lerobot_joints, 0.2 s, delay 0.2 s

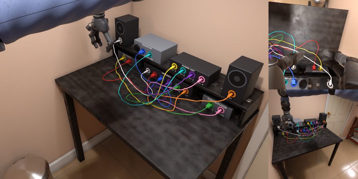R joints 111 67 -118 95 -79 3 79, 736 -621 216, 6 -4 -100, 79 61 2, 61, tips 0 -42 169, 15 42 171, -15 42 171. Torso joints 744. Base. Camera -411 -650 775, 80 -10 -60, -12 -99 1
{"j1.pos": 111.0, "j2.pos": 67.0, "j3.pos": -118.1, "j4.pos": 94.7, "j5.pos": -78.6, "j6.pos": 3.1, "j7.pos": 79.0, "grip.pos": 40, "thumb_x.pos": 0.0, "thumb_y.pos": -41.6, "thumb_z.pos": 168.5, "index_x.pos": 15.2, "index_y.pos": 41.8, "index_z.pos": 170.6, "middle_x.pos": -15.2, "middle_y.pos": 41.9, "middle_z.pos": 170.7, "t1.pos": 743.5, "forward.pos": 0.0, "left.pos": 0.0, "turn_left.pos": 0.0}

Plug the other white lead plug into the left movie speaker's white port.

{"j1.pos": 114.9, "j2.pos": 70.2, "j3.pos": -121.2, "j4.pos": 101.5, "j5.pos": -80.1, "j6.pos": 3.2, "j7.pos": 83.1, "grip.pos": 40, "thumb_x.pos": 0.0, "thumb_y.pos": -42.6, "thumb_z.pos": 169.7, "index_x.pos": 15.2, "index_y.pos": 41.7, "index_z.pos": 170.7, "middle_x.pos": -15.2, "middle_y.pos": 41.8, "middle_z.pos": 170.0, "t1.pos": 744.1, "forward.pos": -0.1, "left.pos": 0.0, "turn_left.pos": 0.0}
